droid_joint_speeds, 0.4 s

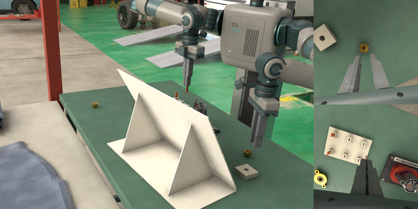R joints 104 20 -97 109 -78 84 -83, 523 -22 132, -1 0 -100, 17 99 -1, 2. L joints 71 50 -62 94 -102 104 -2, 635 366 57, 0 0 -100, -66 -75 0, 22. Torso joints 655. Camera 1553 751 564, -68 -62 -39, -69 73 5

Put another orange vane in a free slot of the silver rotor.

[0.02, -0.44, 0.11, -0.78, 0.09, 0.18, -0.71, 1.00, 0.00, 0.00, 0.00, 0.00, 0.00, 0.00, 0.00, 0.83, 0.001]
